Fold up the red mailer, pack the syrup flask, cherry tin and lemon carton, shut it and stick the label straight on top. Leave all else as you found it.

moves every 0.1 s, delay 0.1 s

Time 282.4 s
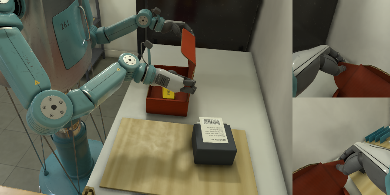C539 R534621425574543551556501417001t515538622i520552623m504557624e438601366 L545621503558543430423499436000t514458623i524447624m504442625e430627528

Rt504526488i498484492m501491496
Rt504527487i495483492m500488495 Lt506472485m501513493
hold
R498501499 L498500501
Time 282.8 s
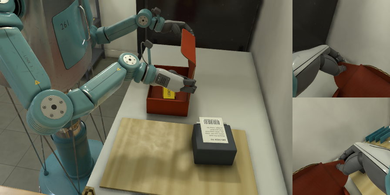C539 R534621425574543551556501417000t513539622i520551623m504556624e438601366 L545621503558543430423499436000t514458623i524447624m504442625e430627528

R494501500 L494500501e495501505
R491501501 L490500500e492501508
R490501503 L489500499e491500508
R490501504 L489499498t507472485e491500506
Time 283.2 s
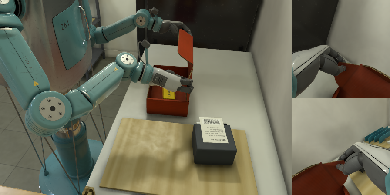C539 R531621426575543551556500417000t513539622i520550623m503556624e437601366 L542621503558543431423500436000t514458623i523447624m504442625e428628530

R491501506 L490499496e492500504
R492500508 L491500494e493500503
R492500510 L491500493t508473486m501514493e494499503
R492500512t503514495i500491496m501494498 L490500491t504486494i498509496m501507497e492499503
